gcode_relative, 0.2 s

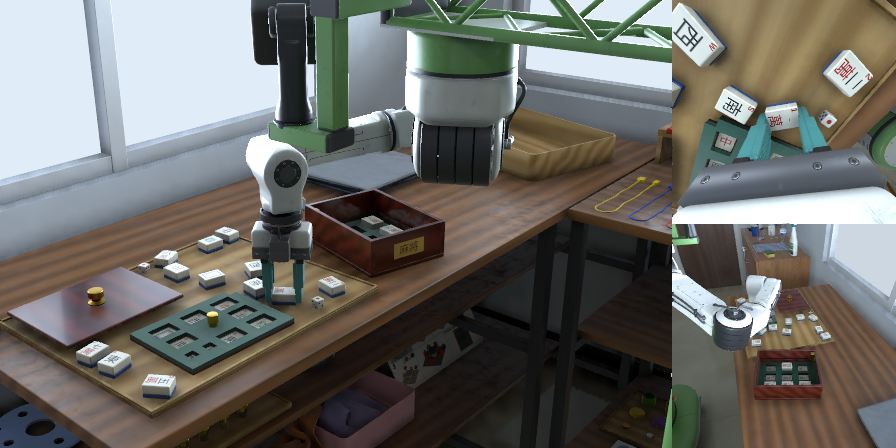R 655 7 27, 0 0 -100, -80 -60 0, 39. Base. Camera -253 926 675, 60 -70 -38, -76 -65 -1

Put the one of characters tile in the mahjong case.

G91 G1 X0.7 Y-1.0 Z20.4 A0.1 B0.1 C0.7 S28.0
